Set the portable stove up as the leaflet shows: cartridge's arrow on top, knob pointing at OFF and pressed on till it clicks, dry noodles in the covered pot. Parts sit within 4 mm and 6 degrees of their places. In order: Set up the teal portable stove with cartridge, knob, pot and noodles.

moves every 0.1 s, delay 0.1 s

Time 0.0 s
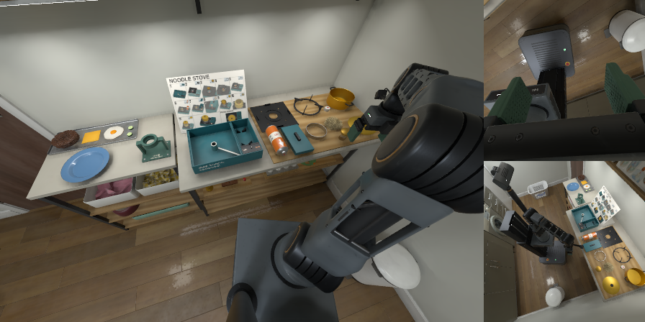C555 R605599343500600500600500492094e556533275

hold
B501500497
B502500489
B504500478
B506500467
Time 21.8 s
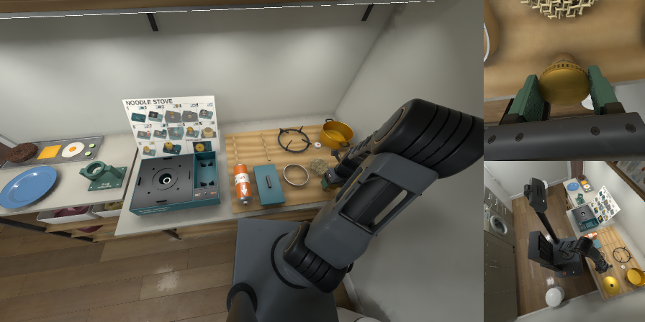C555 R598662329500600500599500514057e568542291

R497466500
R491464501
R469472501
R446484501
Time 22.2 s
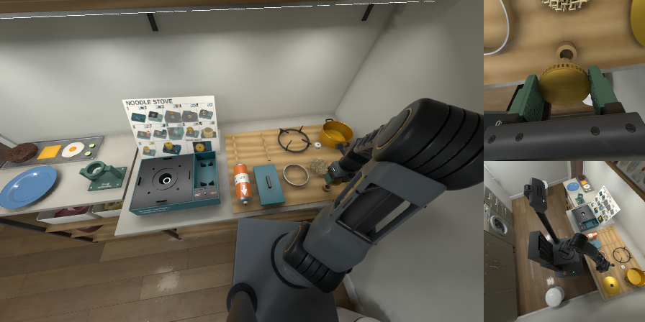C555 R597648330500600500599500514057e561537283

R436491502
R436495502
R435496501
R435496501
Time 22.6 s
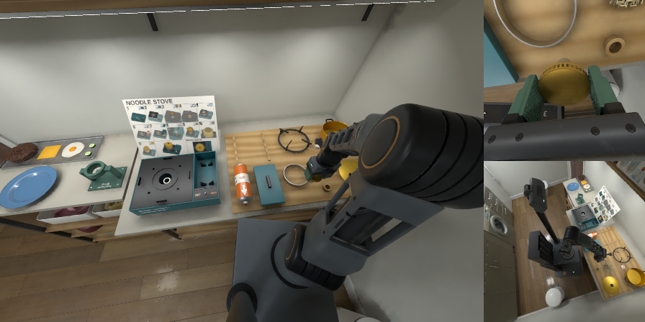C555 R571643330501600500599499514057e549532275

R435496501
R436496502
R435496502
R435496502
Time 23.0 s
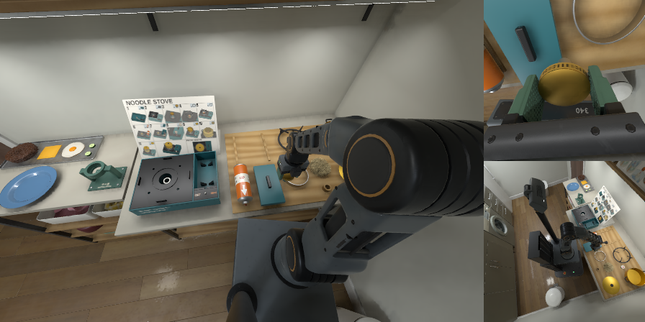C555 R542641331501600500599499514057e542531271

R435496502
R435496502
R434496502
R434496502
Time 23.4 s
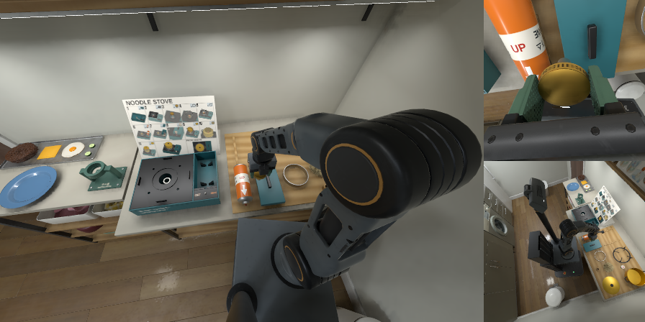C555 R513639332501600500599499514057e536532273

R434496502
R434497502
R434497502
R434497502
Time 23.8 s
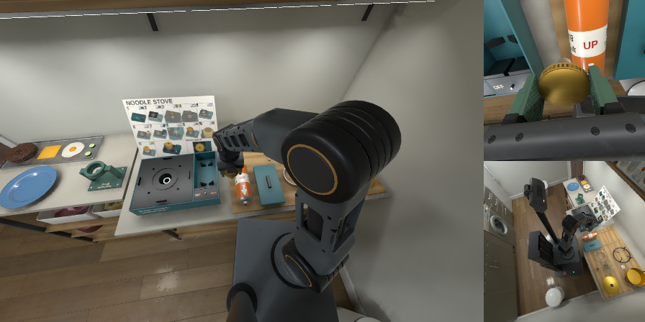C555 R484637332501600500599499514057e525535279

R435496502
R434496502
R434497502
R434499502
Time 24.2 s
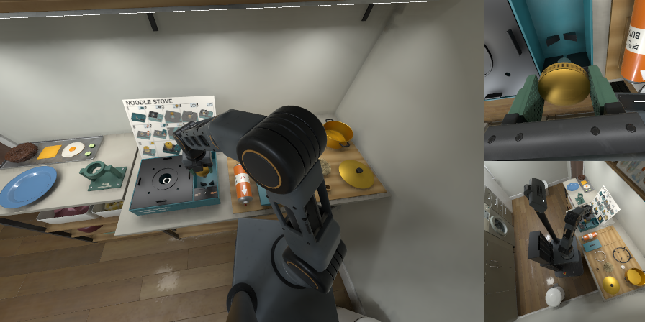C555 R456636333501600500599499514057e510542285

R434502503
R435506503
R441514502
R451521501
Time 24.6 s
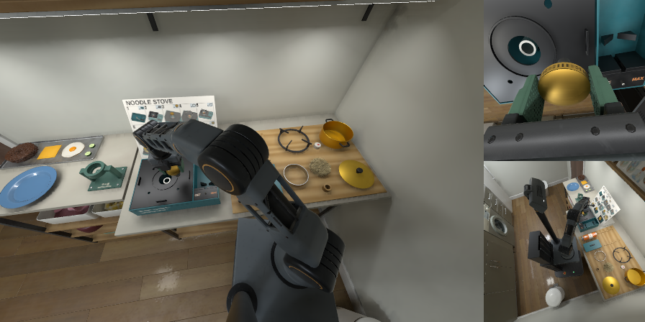C555 R427636334501600500599499514057e493557290

R472525501
R491525501
R499515501
R500506501
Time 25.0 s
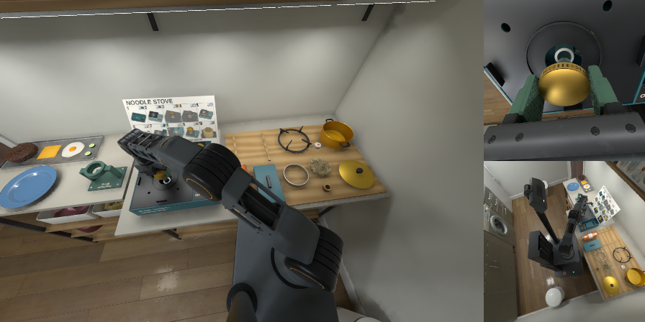C555 R413646334501600500599499514057e483571293

hold
hold
hold
R501500500
R501501500
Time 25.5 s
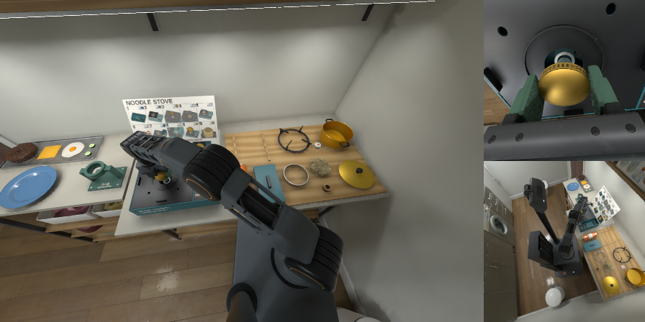C555 R413648334500600500599500514057e483571293

R500503500
R500505500
R500505500
R500505500
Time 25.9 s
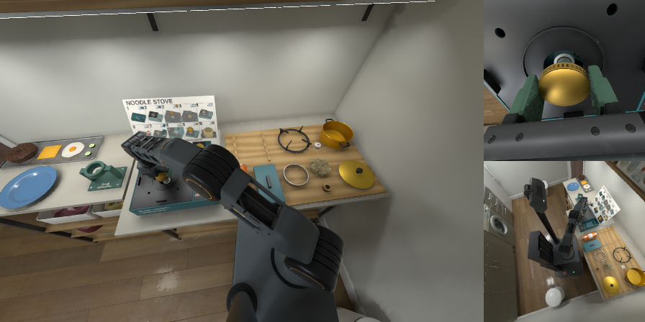C555 R414649334500600500599500514057e483572293

R500505500
R500505500
R501505500
R501505500
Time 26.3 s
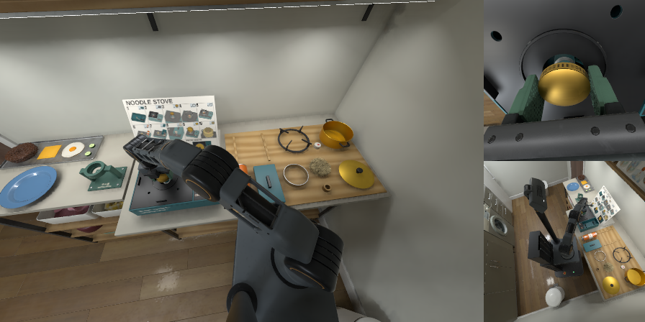C555 R413652334500600500599500514057e482573293

R500504500
R500503500
R500502500
R500502500
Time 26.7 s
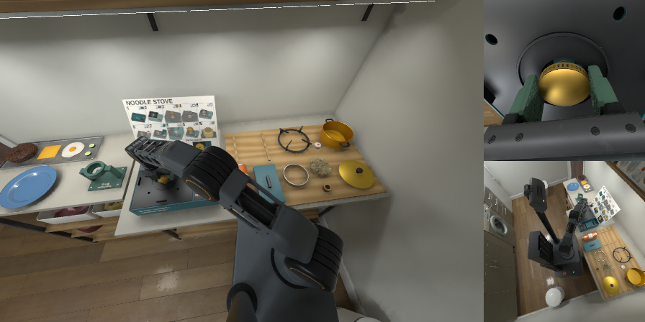C555 R414654334500600500599500514057e482574293

hold
hold
R500501500500500500515
R500500500
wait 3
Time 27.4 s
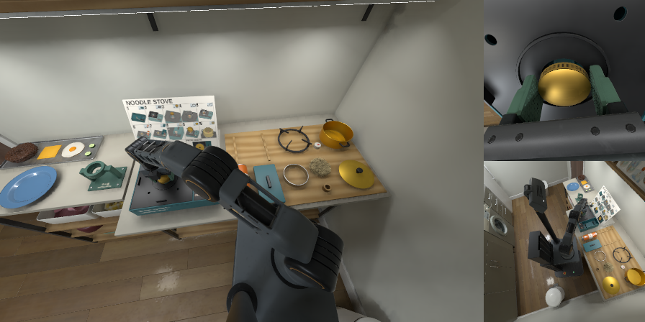C555 R414654334500600500599500514065e482574293

hold
hold
hold
R500489500
R503478501500500500460
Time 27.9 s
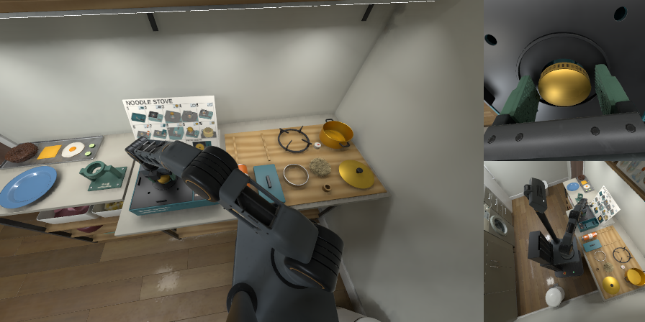C555 R414654334501600500599499514072e482574293

R514475501500500500460
R528479502500500500460
R545488504
R558498505500500499460
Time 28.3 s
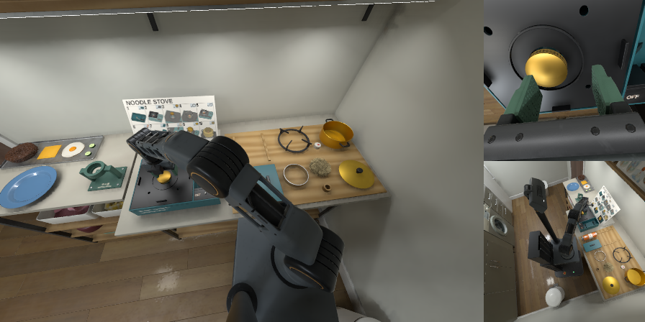C555 R422644335500600500599500514060e487565292

R563504505500500499466
R563507505
R564508506
R564508506
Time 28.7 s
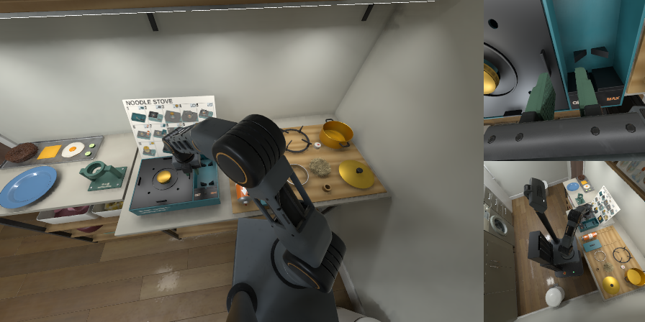C555 R450646337500600500599500514024e502550291

R564509505
R563509505
R563508506
R563508506
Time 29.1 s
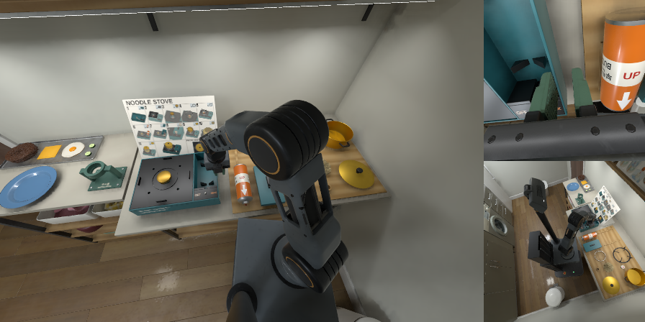C555 R478650340500600500599500514022e515542290

R563509506
R562508506
R563508506
R563508506
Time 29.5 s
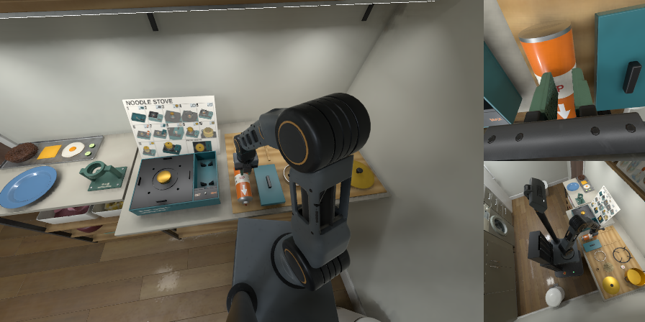C555 R506653342500600500599500514022e527539291

R563509506
R563509506
R563508506
R563508506
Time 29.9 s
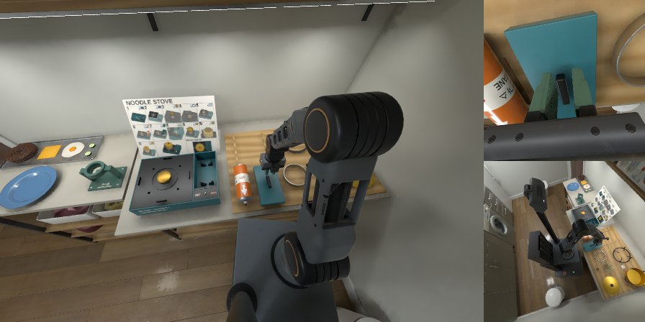C555 R534657344500600500599500514022e537539293

R564509507
R563509507
R561508506499500499500
R556507506
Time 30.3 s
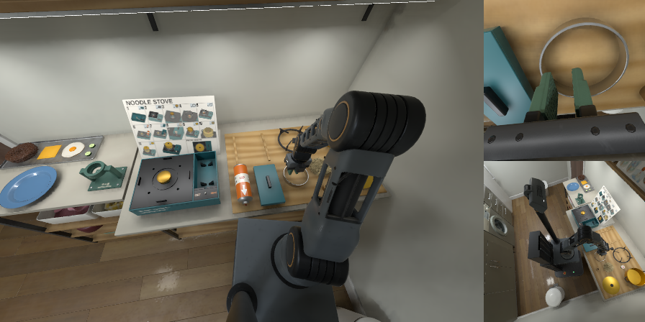C555 R561661347499600500599501514022e549541297

R544506505
R530504503
R516502502
hold
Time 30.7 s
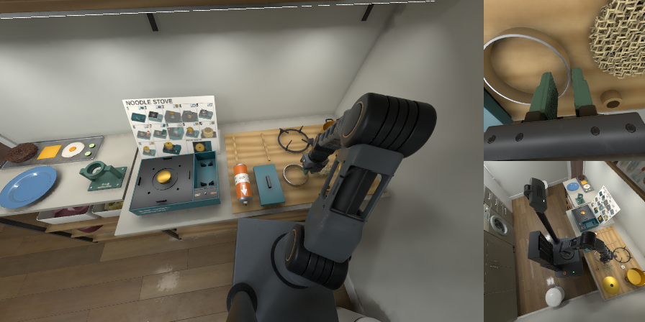C555 R578663348500600499599500514022e559545300

hold
hold
R500510500
R500519500
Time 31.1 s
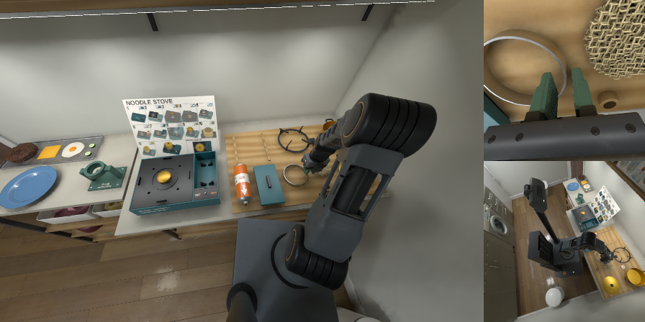C555 R579663348500600499599500514022e559545301

R500519501
R500514500
R500508500
hold
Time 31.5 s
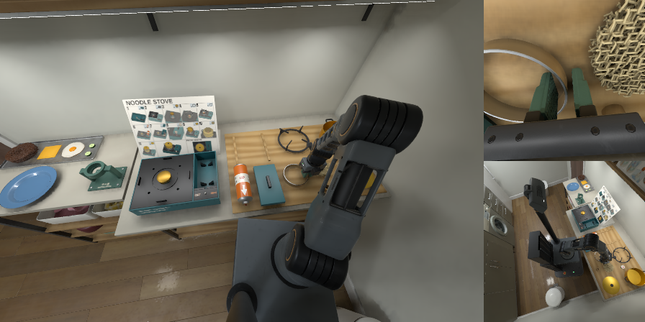C555 R579671348500600499599500514022e561549305

R500500500
R500500500500500500478
R500500500
hold
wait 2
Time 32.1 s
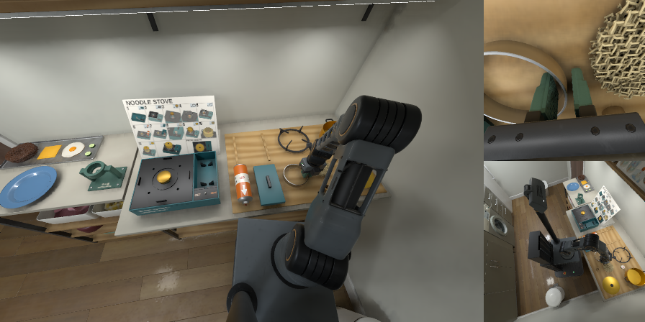C555 R579671348500600499599500514016e561550306

hold
hold
hold
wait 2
R498487500
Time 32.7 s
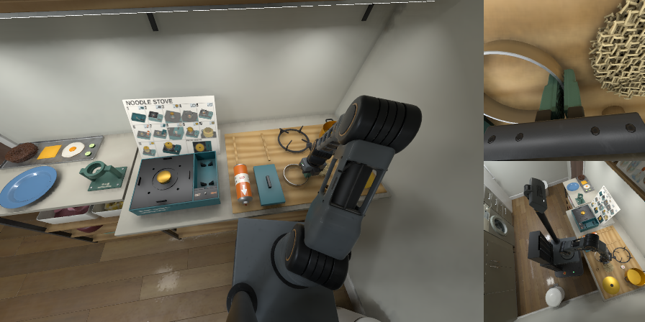C555 R579671348500600499599500514005e561550306

R494475499
R479468498
R462467497
R449473496
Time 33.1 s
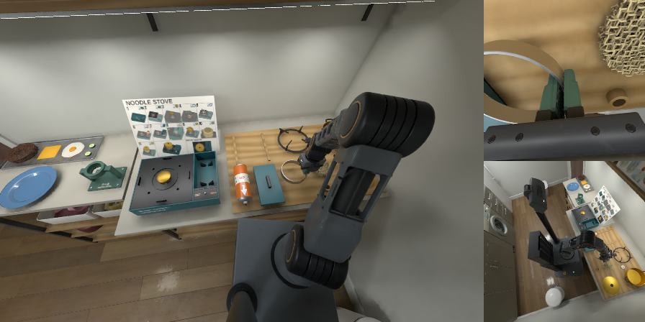C555 R572660348501600500599499514005e557544300

R442481495
R439486495
R437487495
R438489495
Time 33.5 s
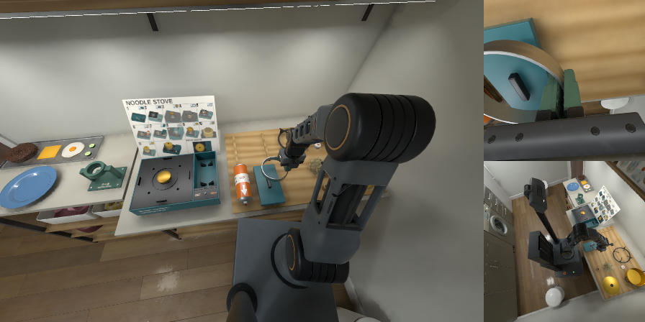C555 R546651346501600499599499514005e545537291

R438491495
R437492495
R437493495
R437495495
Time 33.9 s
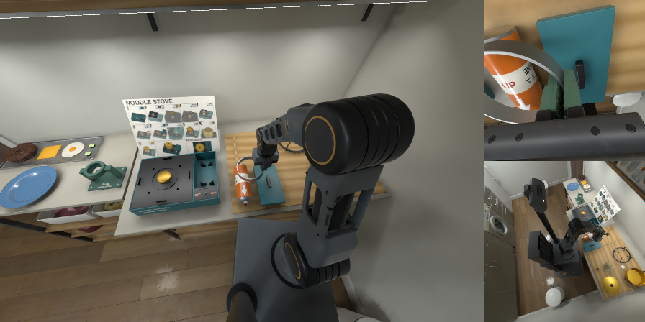C555 R519647344501600499599499514005e535536287

R437496495
R436496495
R436495495
R437496495
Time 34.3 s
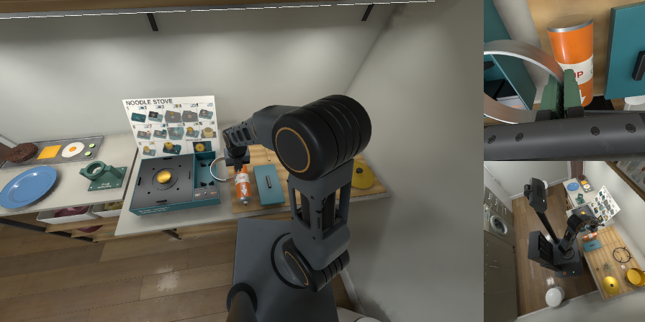C555 R491645341501600499599499514005e525538287

R436496495
R436496495
R436496495500500501500
R437496495
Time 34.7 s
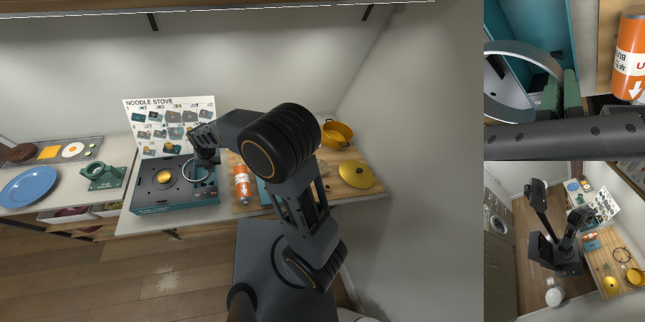C555 R463643339501600499599499514005e513543289

R437499495
R441509495
R449519496
R462521497
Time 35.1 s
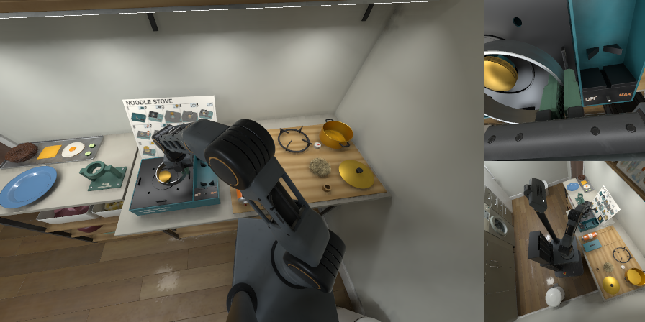C555 R436645337501600499599499514005e498553292

R476517498
R488510500
hold
R499500500
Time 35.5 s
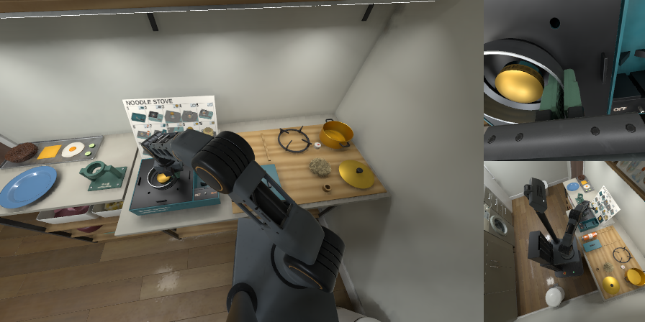C555 R428651336501600499599499514005e490562293

hold
hold
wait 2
R500501500
R500502500
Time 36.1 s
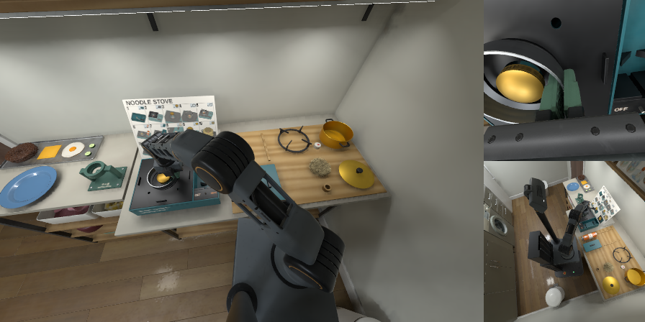C555 R427651336501600499599499514005e490563293

R500504500
R500505500
R500505500
R500504500
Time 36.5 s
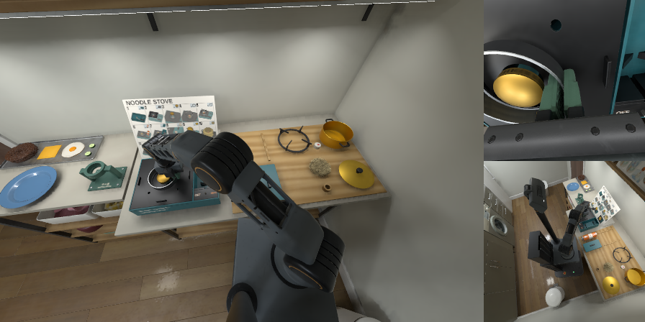C555 R427653336501600499599499514005e489563294

R500503500
R500503500
R500503500
hold
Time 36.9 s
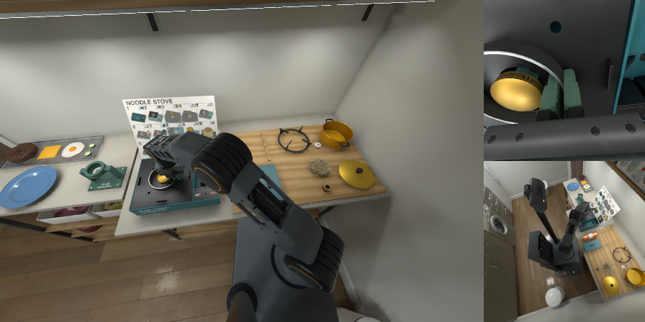C555 R427655336500600499599500514005e489564294

hold
R500501500500500500510
R500500500500500500509
hold
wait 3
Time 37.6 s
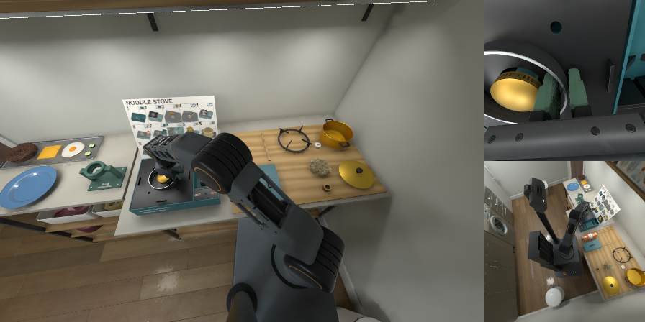C555 R427655336501600499599500514014e489564294

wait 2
R501488500
R503478502500500500510
R517479507500501500500
R533487513500503500500
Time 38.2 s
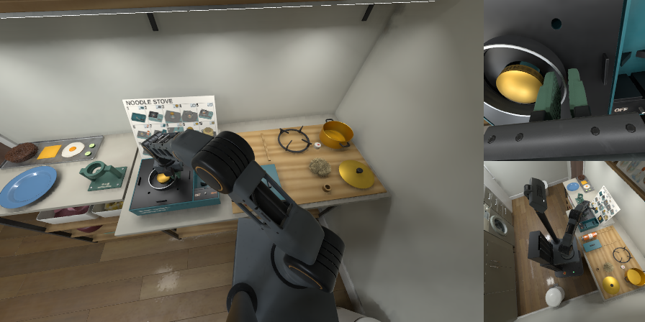C555 R428650337500600499599500514014e490562293

R548496519500506500500
R557502523500509500500
R561505525500511499500
R561505525500512499500
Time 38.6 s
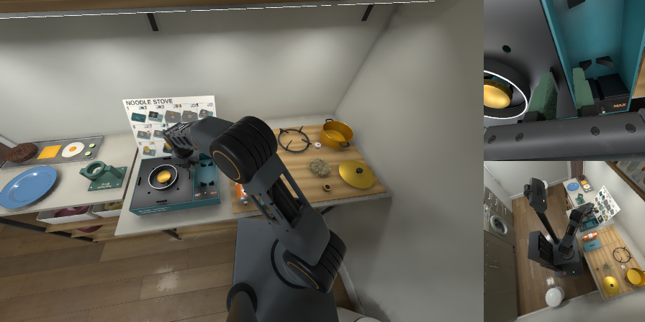C555 R447647345500600499600500505024e501553295

R562505525500512500500
R562505525500511500500
R562505525500511499500
R562505526500512499500
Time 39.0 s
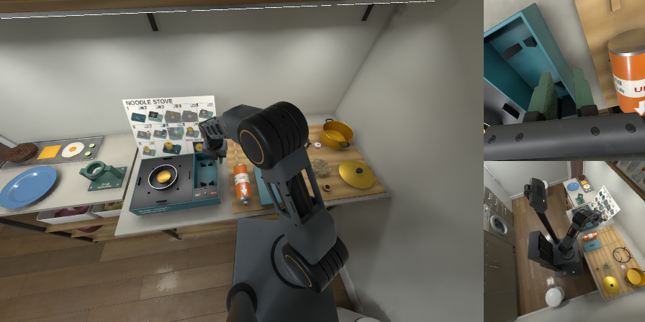C555 R474649356500600499599500488024e513549299

R562506526500512500500
R562505525500511500500
R562505525500511499500
R561506526501512499500
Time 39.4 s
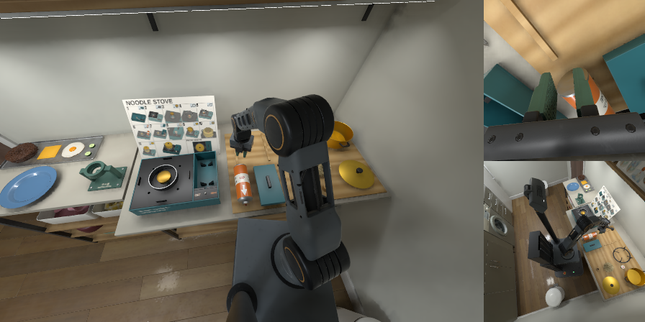C555 R502651367499600499595500470024e525548305

R561506526501512499500
R562505526500511499500
R562505525500511499500
R562505526500511500500
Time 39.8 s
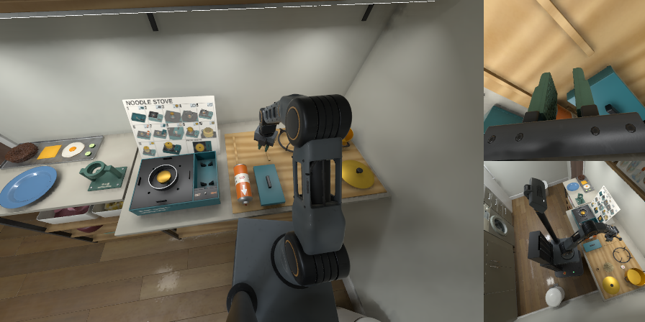C555 R529654378500600499589500454024e537552311

R560505526500510500500
R555505523500509499500
R543504518501505499500
R529502513501502499500
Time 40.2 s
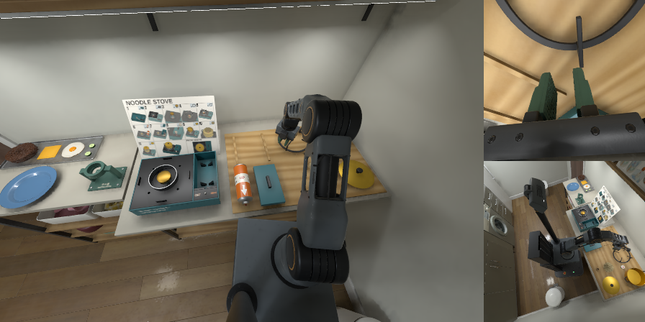C555 R556656388499600499580500440024e549559318

R515501507
hold
hold
hold
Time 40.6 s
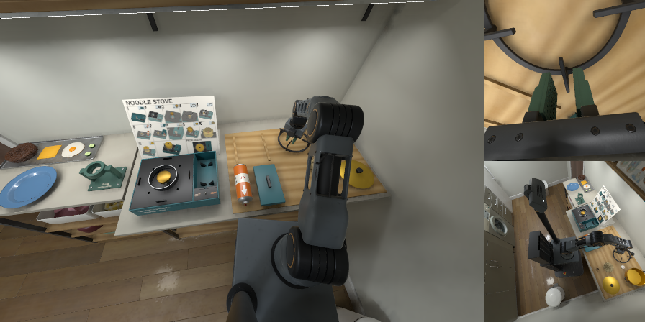C555 R564657392500600499579500439024e552562320

R500508501
R500516501
R500517500
R500512500
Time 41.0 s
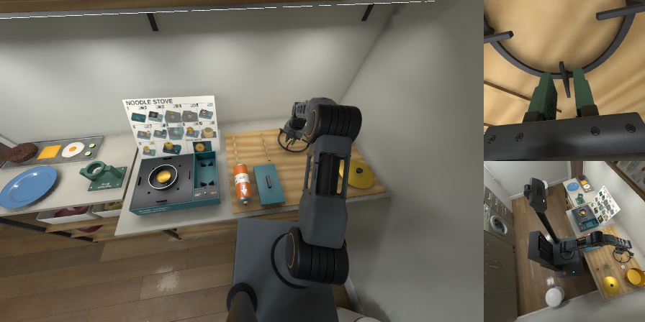C555 R564660392500600499579499439024e552564321

R500507500
hold
hold
R500499500500500500476
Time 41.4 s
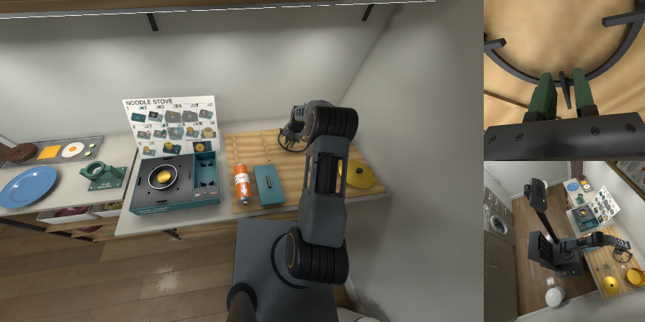C555 R564664392500600500579500439024e553566323

hold
hold
hold
hold
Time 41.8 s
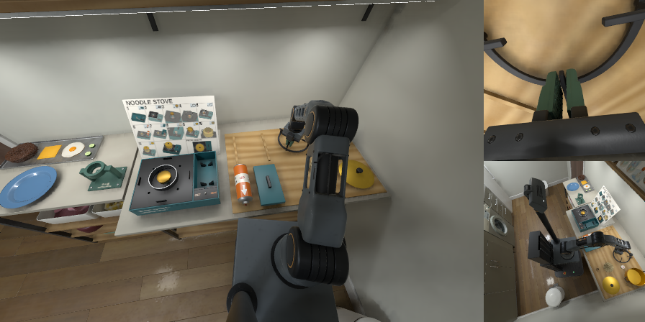C555 R564664392500600500579499439005e553566323

hold
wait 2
R496488498
R488476495
R471470488
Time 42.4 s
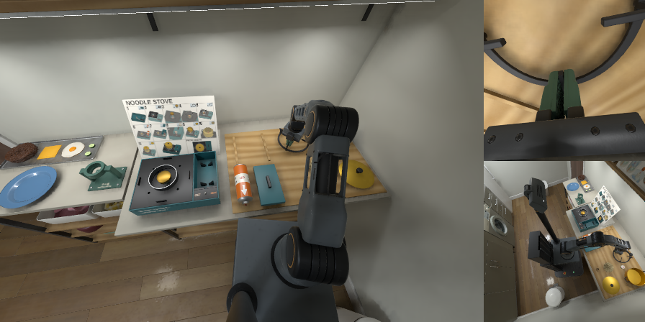C555 R563662391500600499579499439005e552565321

R455472480
R446477476
R441481474
R441484474
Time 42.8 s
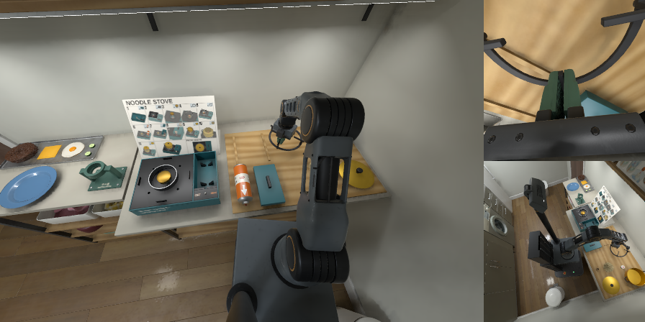C555 R545650384500600500579499439005e543553313

R441484474
R441485474
R441485474
R441487474
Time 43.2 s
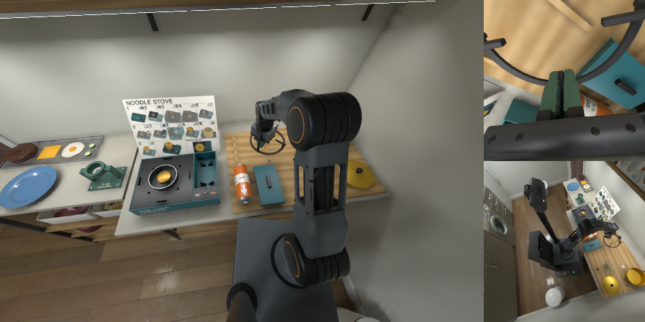C555 R519643372501600500579499439005e533545303

R439488474
R439490474
R440491474
R439493473
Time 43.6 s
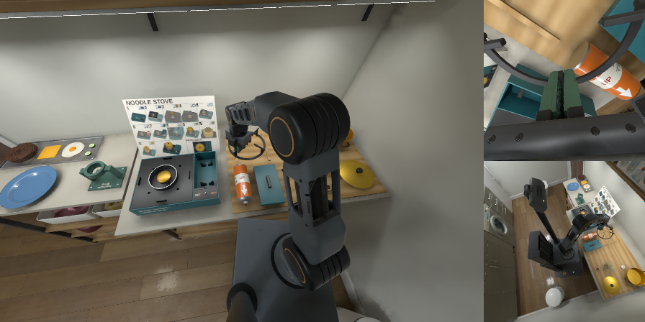C555 R492638361501600499579499439005e523543296

R438494473500499501500
R438494474
R439493474
R438494473
